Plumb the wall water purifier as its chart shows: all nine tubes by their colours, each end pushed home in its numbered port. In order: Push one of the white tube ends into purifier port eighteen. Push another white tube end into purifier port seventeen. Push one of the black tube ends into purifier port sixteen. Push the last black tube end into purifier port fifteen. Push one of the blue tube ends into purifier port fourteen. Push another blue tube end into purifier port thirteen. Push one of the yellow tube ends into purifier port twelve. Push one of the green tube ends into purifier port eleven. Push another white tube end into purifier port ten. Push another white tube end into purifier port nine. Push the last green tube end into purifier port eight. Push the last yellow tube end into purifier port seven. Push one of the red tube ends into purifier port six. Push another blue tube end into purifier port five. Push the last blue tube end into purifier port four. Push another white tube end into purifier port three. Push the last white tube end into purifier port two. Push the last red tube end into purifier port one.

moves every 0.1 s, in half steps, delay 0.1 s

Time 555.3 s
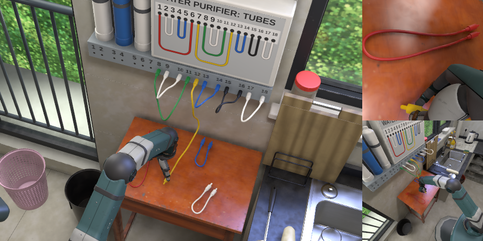C552 R504906500522582447475558578001t515535624i516559626m507544567e466801440

R500476500m500500497
R500482500
hold
R500498500m500501499
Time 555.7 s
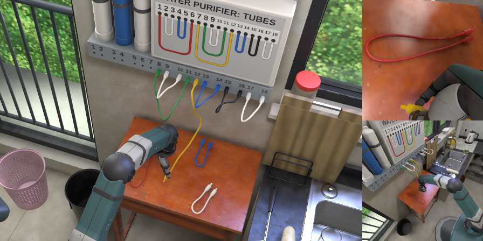C552 R504901500522582447475557578001t515535624i516559626m507544564e465799438

hold
hold
R500498500501492498500t503524491i504477490
R498496499501486498500t503525490i504476489
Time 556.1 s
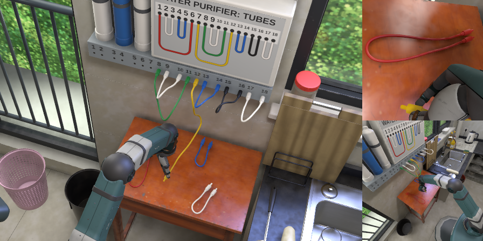C552 R504901500522582447474558578001t515535624i516559626m507545563e465799438

R498492499502490497500
R497486500504496498500i505475489
R496478499508498496500
R491472498512498494500
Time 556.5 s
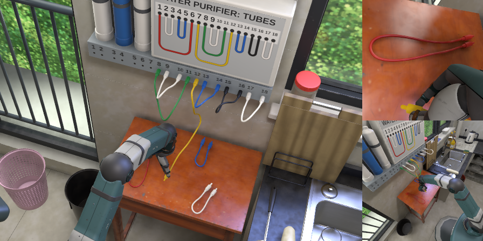C552 R504899500527582450471556577001t515536624i516559625m507545563e464798437

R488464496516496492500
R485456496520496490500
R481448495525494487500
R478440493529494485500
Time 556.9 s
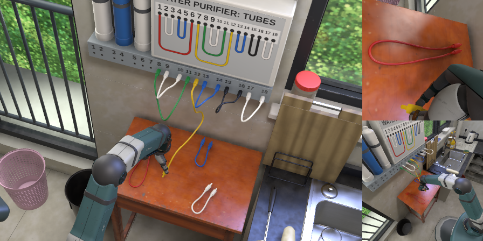C552 R501891500534586462472548583001t515536624i516559625m507545563e460790430

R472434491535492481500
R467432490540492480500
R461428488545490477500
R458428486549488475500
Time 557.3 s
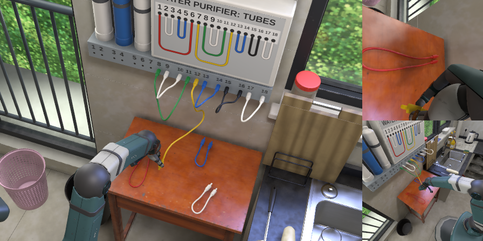C552 R496878499548587486473529592001t515536624i516559625m507545563e450779415

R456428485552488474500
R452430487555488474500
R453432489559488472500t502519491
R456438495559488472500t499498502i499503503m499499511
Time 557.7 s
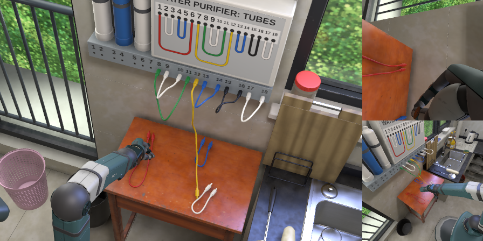C552 R487863497563574522468500595000t515542622i517551623m507545563e439772395

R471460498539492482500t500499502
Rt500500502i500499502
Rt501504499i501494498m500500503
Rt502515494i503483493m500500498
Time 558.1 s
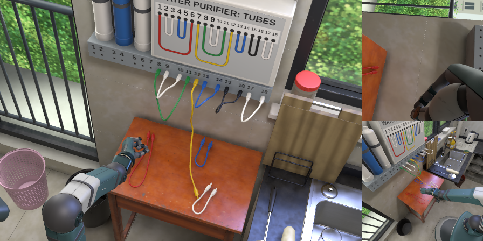C552 R483855498569560540462483591000t515541625i516554626m506544574e435771386

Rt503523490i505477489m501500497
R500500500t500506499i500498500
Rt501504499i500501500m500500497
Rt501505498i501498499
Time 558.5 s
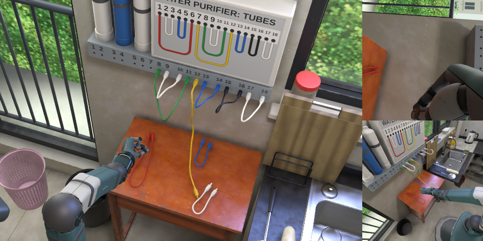C552 R483855498569560540462483591000t514540625i517551625m507544571e435771387

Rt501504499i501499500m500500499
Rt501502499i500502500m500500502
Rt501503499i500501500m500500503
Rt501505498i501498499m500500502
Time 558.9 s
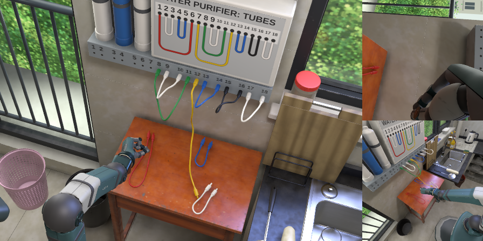C552 R483855498569560540462483591000t514539625i517551625m506543571e435771387

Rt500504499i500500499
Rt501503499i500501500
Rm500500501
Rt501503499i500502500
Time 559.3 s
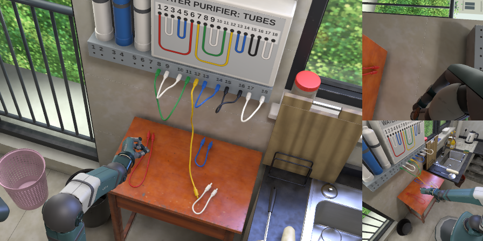C552 R483855498569560540462483591000t514539625i518550625m506543572e435771387

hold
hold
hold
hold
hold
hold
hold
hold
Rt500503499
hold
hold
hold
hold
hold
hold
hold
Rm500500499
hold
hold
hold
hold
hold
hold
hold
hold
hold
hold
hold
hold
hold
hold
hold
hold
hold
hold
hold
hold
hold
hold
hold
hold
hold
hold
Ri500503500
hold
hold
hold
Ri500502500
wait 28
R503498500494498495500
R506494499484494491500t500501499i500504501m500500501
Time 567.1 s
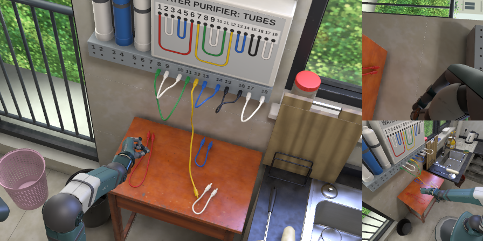C552 R483855498569560540462483591000t514539624i518550625m506543572e435771387

R510492497477494490500t500496499i500509501m500500502
R511490496475494493500t500495499i500510501
R512488497473494492500t500491500i498513501
R514488498473492492500t501495500i498510500m500500501
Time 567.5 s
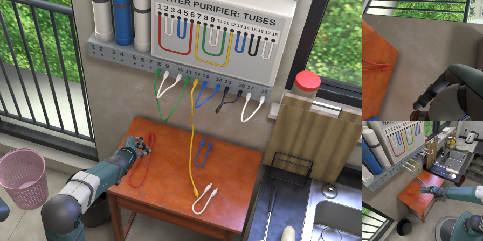C552 R485854497571561534458500591000t514535623i518555627m506543574e435771385

R514490498472492494500t501494501i498509499
R515494496469492494500i499505499
R521498496466490495500t500495500i499505499
R528506493465490493500t500496500i499504500
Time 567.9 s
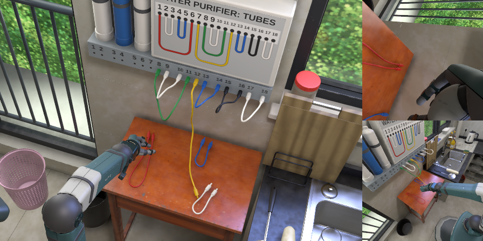C552 R488852496572564525452520585011t515529624i516565626m506543574e435771386

R545528487461490495500i499503500
R560550480454488498500t500499500
R577572475447488500500
R587584471446486505500
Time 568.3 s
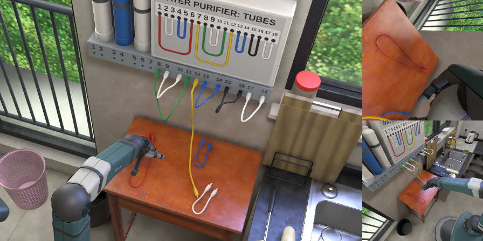C552 R497859492572568511446545571015t515526624i515568626m506543574e440772395

R593590470448484509500
R592590472452482511500
R580588480459482514500
R566584492466484515500
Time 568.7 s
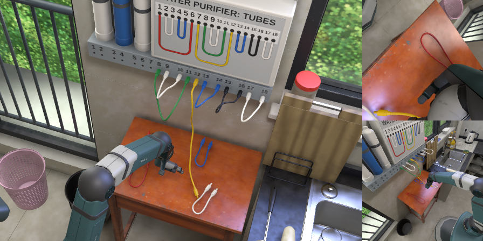C552 R514878486567574494435562544015t515526624i515568626m506543574e453778412

R550574503475486513500
R538560509482488511500
R527544508487490508500t500501500
R516530505492494504500
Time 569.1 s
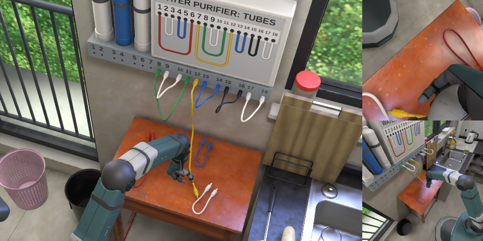C552 R524892486561578487426562527015t515526624i515568626m506543574e466790426

R509516502496498502500
hold
R500500500
hold
hold
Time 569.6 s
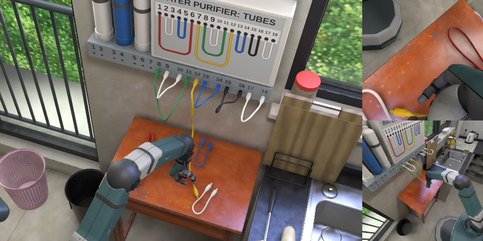C552 R526895487560579486425561524014t515527624i515568626m506543574e470794429

hold
R503512500500492500500
R510526497500486500500
R515542496497492500500
R518548496498502503500
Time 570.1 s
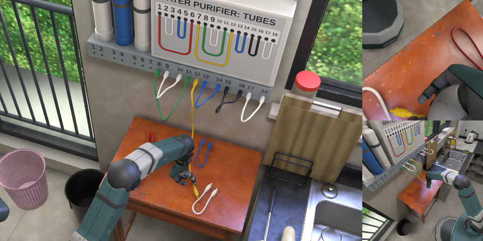C552 R526898487561579489424561520014t515527624i515568626m506543574e470795429

R520544497499506502500
R520534497500506500500
R516524495500504500500
R514520495500504500500
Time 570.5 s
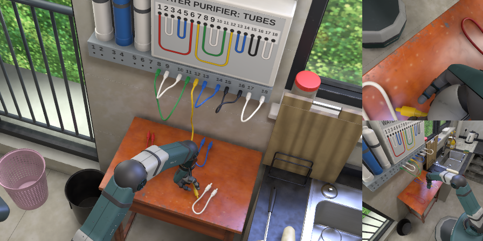C552 R530906486559579486424561521014t515527624i515568626m506543574e475800432

R508510499
R503506500
hold
hold
R501504498i499502500
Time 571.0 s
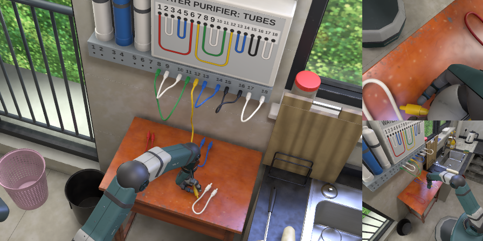C552 R532909485559579485424561522013t515527624i515565625m506543574e476802433

Rt500504500i500498500m500500499
R503504500t501509498i501493498m500500497
Rt501516496i502487496
Rt501516495i502486495m500500497
Rt501512496m500500497
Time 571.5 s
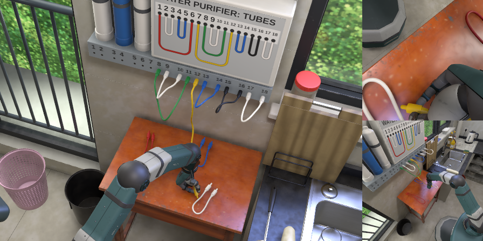C552 R532909485559579485424561522002t515534623i516560623m506543572e476802433

Ri502488496m500500497
Rm500500497
Ri502488496m500500497
R501498498500498500500t502511497m500500497
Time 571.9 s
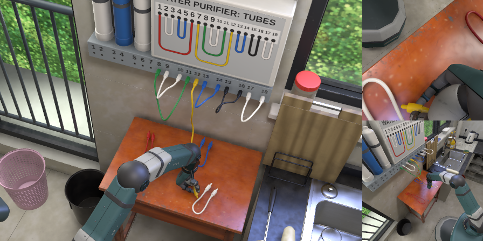C552 R532909485559579485424561522000t515536622i517557623m507544568e476802433

R500492497500490500500
R500484497500482500500t502511497i502489497m500500497
R498478499500486500500
R500474500500494500500t501512496i501487496m500501498
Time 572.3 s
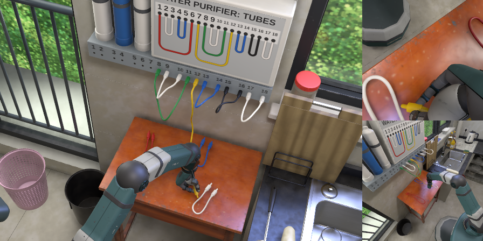C552 R532907485560579490422561516000t516536623i517558624m507544565e476801432

R500474500t501514496i501486495
R500478500
R500488500
hold
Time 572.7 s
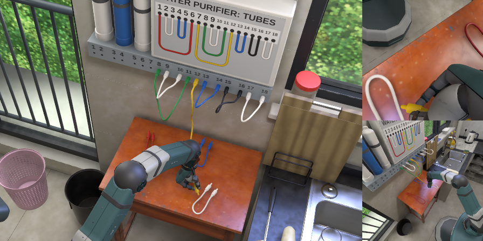C552 R532902485560579491422561515001t516535624i516558624m507545563e475798431

hold
hold
R500498500500498500500
R500498500500490500500t503521491i504479491
R498500499500484500500t503523490i504478490
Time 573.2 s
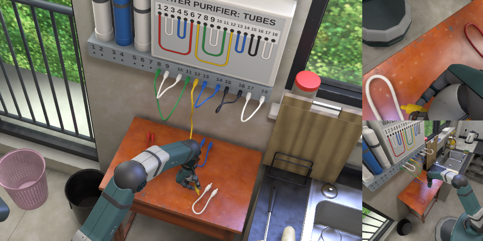C552 R532902485560579491422561515002t515534624i516558625m507545563e474798431

R497500498t503524490i505477490
R496500499501500498500
R492498501504510498500
R489498502504516498500
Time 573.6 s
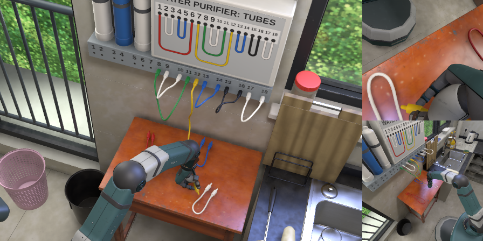C552 R531902485561579495422562511001t516535624i516558625m507545563e473797430

R486496502504522498500
R482496504507528498500
R476496505510536497500
R472494504512542497500
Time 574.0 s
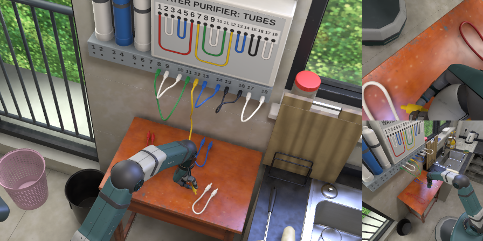C552 R529901485561578488425562524001t516535624i516558625m507545563e472796429

R468494503514548498500
R466492505517554498500
R462492507520558500500
R458490509523562500500
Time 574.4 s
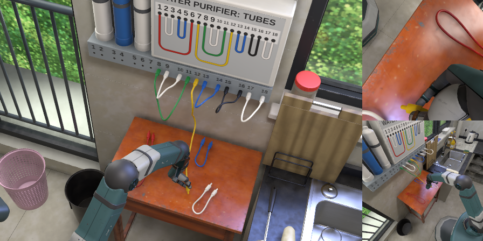C552 R523900486557578476440560553001t516535624i516558625m507545563e468792427

R453490512528566503500
R451490515532568504500
R448490519535566507500
R446490522540564507500
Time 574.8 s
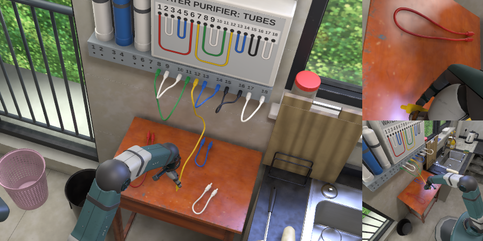C552 R513899488543584468471546584001t516535624i516558625m507545563e462787424

R443492529546560509500
R442492534550556513500
R437490540554550515500
R433490545558544519500
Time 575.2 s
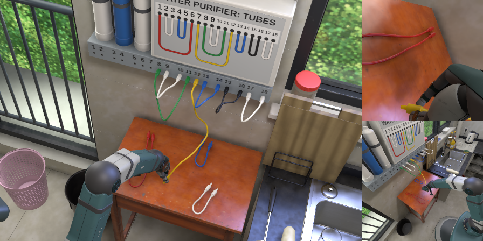C552 R500897495524596485514512598001t516535624i516558625m507545563e454781418

R430488550563538520500
R430488552567530521500
R429482557569522522500
R427478560569514522500
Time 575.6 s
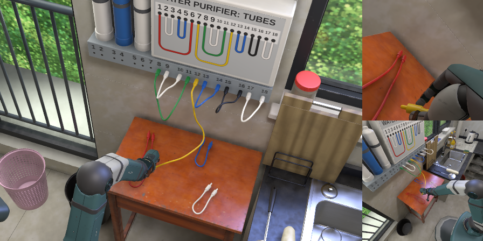C552 R488895505513597518537478590001t516535624i516558625m507545563e451780419

R424470560570506520500
R424462558571498519500t502523491i505476489
R425452556570494518500
R427446553568488514500
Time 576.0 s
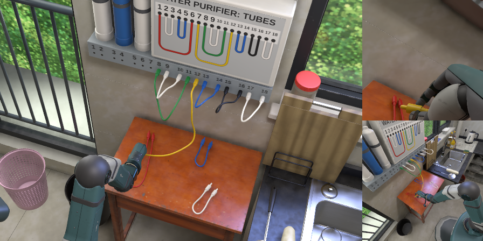C552 R472886520501575566548441565002t515535624i516558625m507545563e448786430

R428436548567486508500
R431426545565484504500
R436416542560484498500
R442410536556488492500
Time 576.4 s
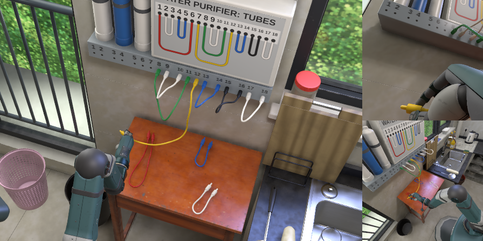C552 R457871531491539592546420538002t515535624i516558625m507545563e445793439

R451406531552492487500
R459404527552496481500
R472404524547504475500
R484408521539512472500
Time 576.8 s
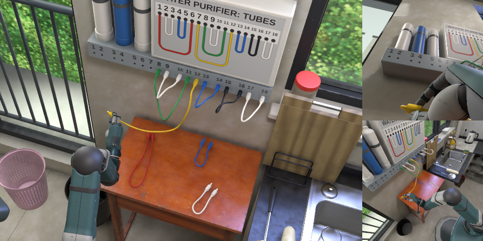C552 R449853536488509599537408513002t515535624i516558625m507545563e443796442

R498412516534520468500
R507420510531528466500
R518430509525536464500
R528436506519542462500
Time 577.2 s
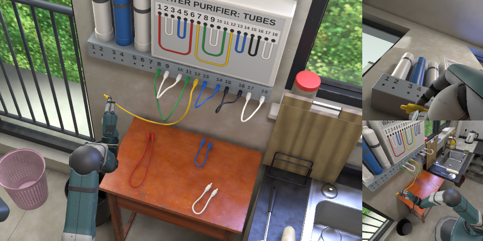C552 R449832539502484599511402484002t515535624i516558625m507545563e442795442

R539444505513548460500
R545452504507552460500
R550460503505556461500
R552464504502556461500
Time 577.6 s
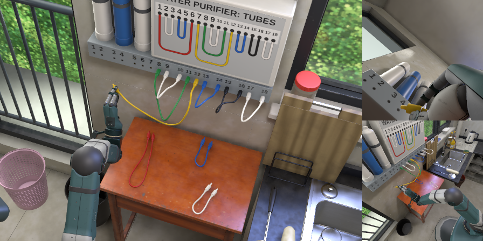C552 R456822540526473593481404478002t515535624i516558625m507545563e443794441

R554470505498556463500
R554474505494554465500
R550478507493550470500
R545478507493544472500
